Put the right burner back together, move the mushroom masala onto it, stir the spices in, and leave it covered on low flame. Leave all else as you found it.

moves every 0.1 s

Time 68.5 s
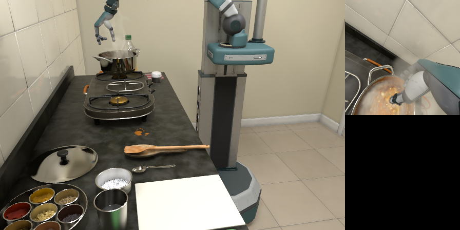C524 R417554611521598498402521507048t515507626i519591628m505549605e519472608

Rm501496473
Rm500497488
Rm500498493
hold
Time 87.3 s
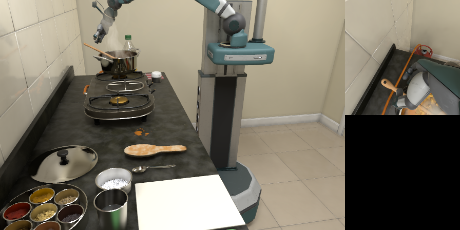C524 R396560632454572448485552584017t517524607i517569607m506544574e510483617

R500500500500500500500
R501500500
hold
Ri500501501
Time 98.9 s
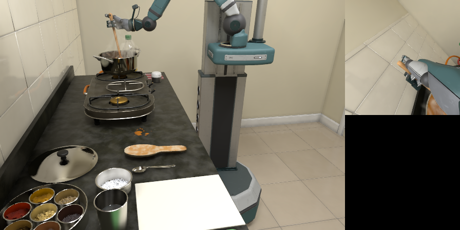C524 R413536620412501452453513587000t557599578i523546556m505545554e527466611

R464500519t502499501
R461500491500498500500
R469500468500494500500
R483500452500492500500t499500500
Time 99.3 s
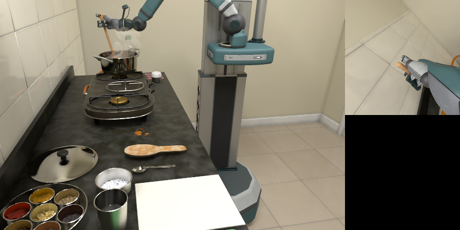C524 R399536619413501451451513586000t558599579i523546556m505545554e520472611

R498499447500491500500
R514499449500492500500t497501499
R527499456500493500500
R540500476t498501499
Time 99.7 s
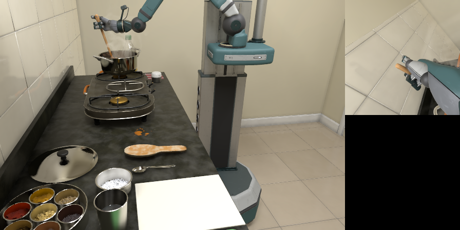C524 R401536601418501442443513581000t556599578i523546556m505545554e521470605

R547500498
R543500521500504500500
R533500538500507500500t499500500
R520500549500509500500
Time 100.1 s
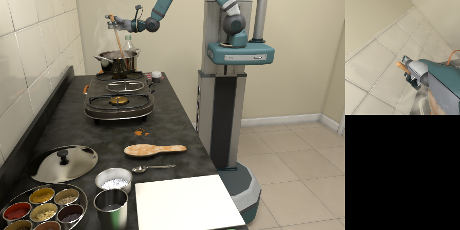C524 R419535604417501445445512583000t555600578i523546556m505545554e530463606

R509502554499510500500
R496501556499510500500t503499501
R485501554500509500500t506498502
R471499543501507500500t508496502
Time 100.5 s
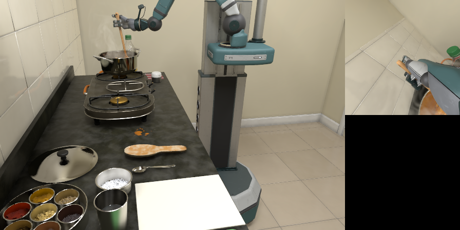C524 R419536626410501456457513589000t556600578i523546556m505545554e530464613

R459500528t509496502
R454500503500499500500
R458501480500495500500
R469500461500493500500
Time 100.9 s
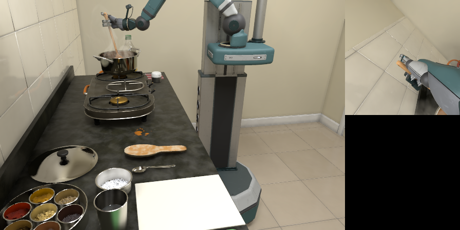C524 R402536629410501456457513589000t564596580i523546556m505545553e521471614

R481499450500492500500
R495499446500491500500
R509499447501491500500t499500500
R526499459500493500500t498501500
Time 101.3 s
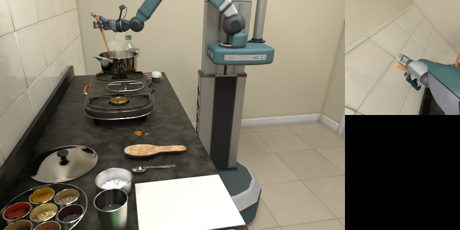C524 R398536608416501446447513584000t565596580i523546556m505545553e520471608

R539500476t498501500
R539500506500501500500t496502500
R530500530500505500500t497501500
R509500545500508500500
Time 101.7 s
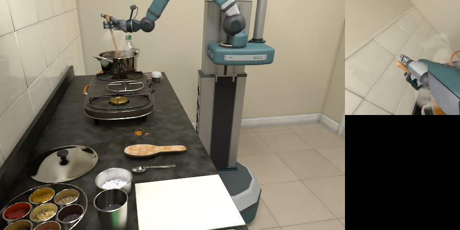C524 R413536608416501446447513584000t561598580i523546556m505545554e527466608

R489500544500507500500t498501499
R472500520500503500500t498501499
R465500491500498500500t497501499
R475500465500494499500t497501499
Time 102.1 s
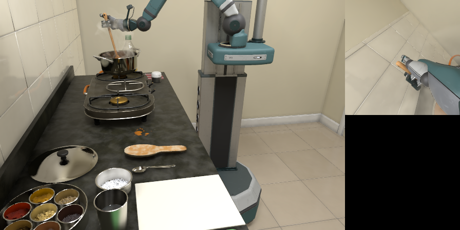C524 R404536617413501450451513586000t558599579i523546556m505545554e522469610

R493500453500492499500t497501499
R517499455500492500500t497501500
R533499466500494500500t498501500
R542499492500499500500
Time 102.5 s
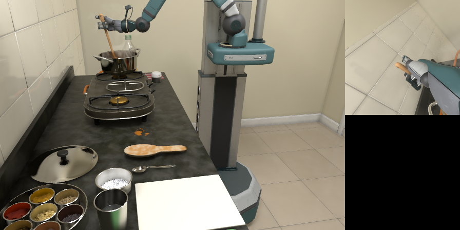C524 R406536601418502443444513581000t555600578i523546556m505545554e524467605

R542500517500503500500
R532500538500507500500
R519500549500509500500
R505501554500510500500
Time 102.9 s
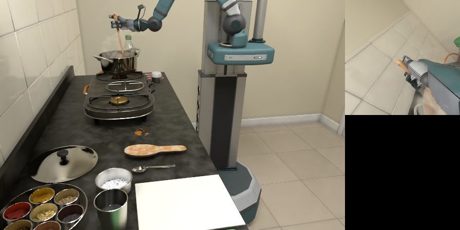C524 R420536609415502447448513584000t554600578i523546556m505545554e531462608

R493500554500510500500t504498501
R479500549500508500500t506497501
R467500539500506500500t507497501
R457500517500501500500t508496502
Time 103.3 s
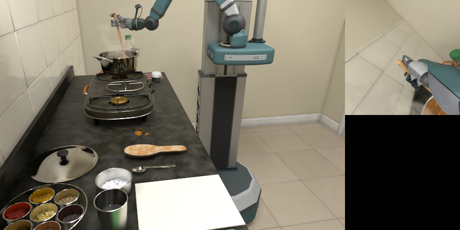C524 R416536630409502458459513590000t556600578i523546556m505545553e527466615

R453500494500497500500t507496502
R460500471501494500500
R471500457501492500500
R484499449500491500500
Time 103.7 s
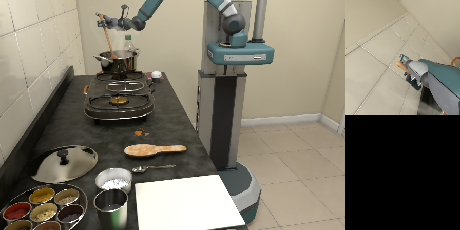C524 R397536623412502453453513588000t564596580i523546556m505545553e519472612

R495499445500491500500
R508499446500491500500
R518499450500492500500
R525500463500494500500t497502499
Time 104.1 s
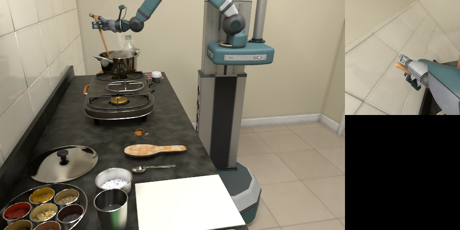C524 R398536604417502444445513582000t564596580i523546556m505545554e520471606

R525500476500496500500t495503499
R516500488
Rt496502499
Rt497501499
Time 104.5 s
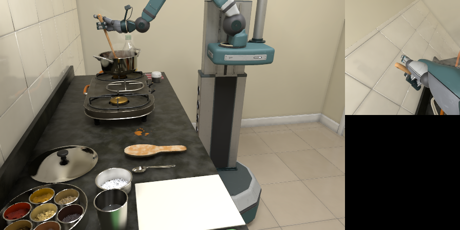C524 R406536595420502440441513579000t559598579i523546556m505545554e523468603

Rt497501499
Rt497501499
Rt497501500
hold
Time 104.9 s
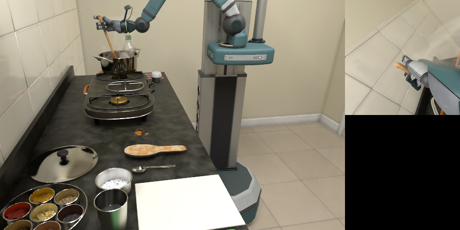C524 R406536595420502440441513579000t556600578i523546556m505545554e523468603

hold
Rt499500500
hold
hold
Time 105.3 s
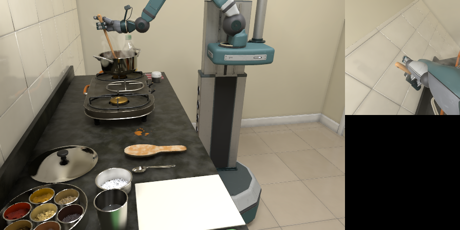C524 R406536595420502440441513579000t554600578i523546556m505545554e523468603

hold
hold
hold
hold
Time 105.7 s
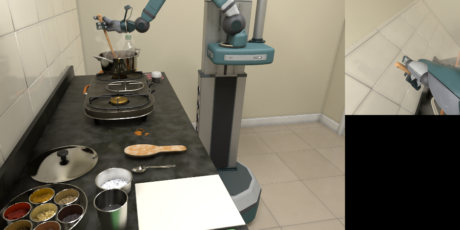C524 R406536595420502440441513579000t554600578i523546556m505545554e523468603

hold
hold
hold
hold
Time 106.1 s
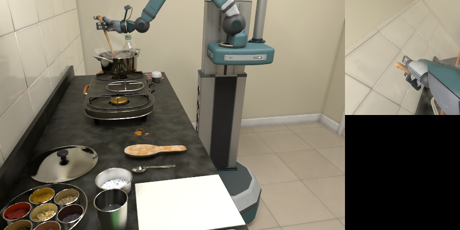C524 R406536595420502440441513579000t554600578i523546556m505545554e523468603

R517498498498500505500
R533497498495500510500
R544497506495501511500
R544497517496503509500
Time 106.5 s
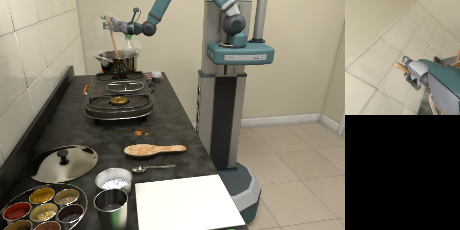C524 R416534595420491440440510579000t554600578i523546556m505545554e525466603

R536499533498506505500
R525500544499508502500
R512500552499510501500
R500500552499510501500
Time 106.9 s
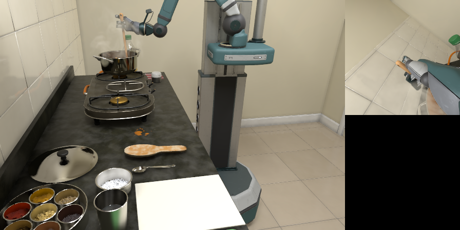C524 R428534612415486449448509585000t554600578i523546556m505545553e529464609

R481500540500507500500t502500500
R465500523t505498501
R461500495500498500500t508497502
R467500470500494500500t509496502
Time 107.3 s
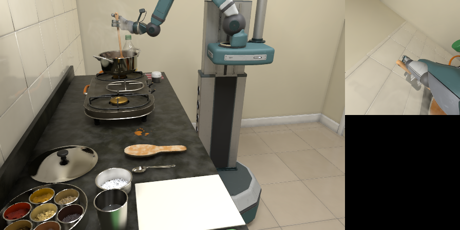C524 R418534622412486454453509588000t556600578i523547556m505545553e524468612

R479500454500492500500
R493500451501491500500t501499500
R516500465t498501500
R536499485
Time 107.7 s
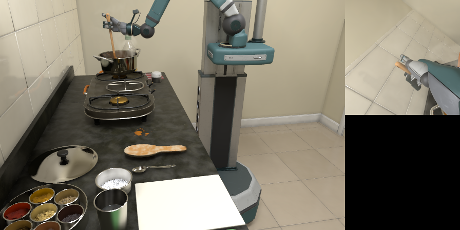C524 R413534604418486445443509582000t562597579i523546556m505545553e522469606

R542498511500502500500t496502499
R537500531499506500500t497501499
R523501546499509500500
R510501552500510500500t497501500
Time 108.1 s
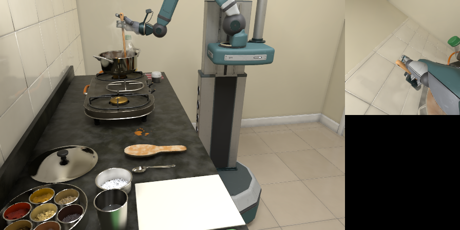C524 R428534614414486451449509586000t558599578i523546556m505545554e529464609

R494500551500510500500t499500500
R478500546500508500500t501499501
R462500528500504500500t505497501
R453500507500500500500t509496502
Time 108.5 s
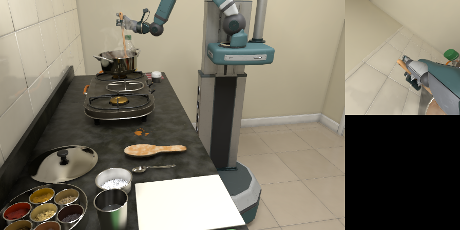C524 R420534631410486460458510590000t556600578i523547556m505545553e525467615

R455500483501496500500t508496502
R462500467501493500500
R472500455501492499500
R480500448500491499500t500499500
